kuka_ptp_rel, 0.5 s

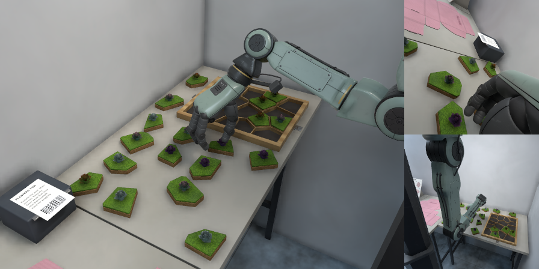R joints -28 -7 111 31 -84 -59, 353 273 88, 0 -1 -100, 2 100 -1, 40, tips 20 27 148, 31 86 150, 8 86 150, -13 49 80. Torso joints 771. Base. Camera -337 622 671, 73 -33 -59, -40 -92 2

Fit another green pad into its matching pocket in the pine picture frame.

PTP_REL {A1 -16.40, A2 6.35, A3 -8.08, A4 0.96, A5 0.13, A6 -3.41}
GRIP(40.5)
